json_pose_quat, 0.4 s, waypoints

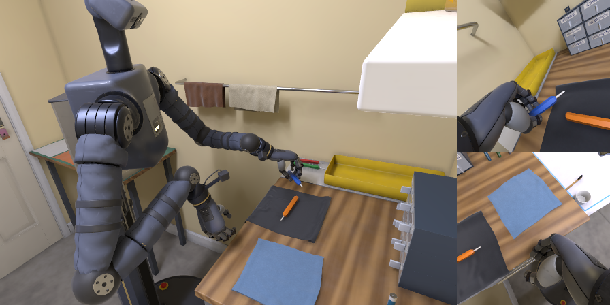R 328 -138 190, 40 60 -70, 14 -79 -60, 30, tips 14 24 124, 21 69 125, 4 70 125, -13 70 122, -28 71 109. L 581 84 204, 33 -7 -94, -94 -10 -32, 13, tips 15 -31 124, 22 -60 126, 4 -59 125, -12 -58 122, -28 -55 109. Base. Camera 363 -815 768, -3 90 -44, 100 -1 -8
{"right": {"position": [0.328, -0.138, 0.190], "rotation": [0.325, -0.921, 0.002, -0.216], "gripper": 0.030, "thumb": [0.014, 0.024, 0.124], "index": [0.021, 0.069, 0.125], "middle": [0.004, 0.070, 0.125], "ring": [-0.013, 0.070, 0.122], "little": [-0.028, 0.071, 0.109]}, "left": {"position": [0.581, 0.084, 0.204], "rotation": [0.084, -0.728, 0.664, -0.148], "gripper": 0.013, "thumb": [0.015, -0.031, 0.124], "index": [0.022, -0.060, 0.126], "middle": [0.004, -0.059, 0.125], "ring": [-0.012, -0.058, 0.122], "little": [-0.028, -0.055, 0.109]}, "base": [0.000, 0.000, 0.000]}

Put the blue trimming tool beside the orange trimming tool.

{"right": {"thumb": [0.015, 0.025, 0.124], "middle": [0.004, 0.069, 0.125], "ring": [-0.012, 0.070, 0.122]}, "left": {"position": [0.554, 0.034, 0.206], "rotation": [0.119, -0.551, 0.799, -0.210], "gripper": 0.001, "thumb": [0.015, -0.043, 0.121], "index": [0.021, -0.052, 0.123], "middle": [0.004, -0.057, 0.124], "ring": [-0.013, -0.055, 0.121]}, "base": [0.000, 0.000, -0.001]}
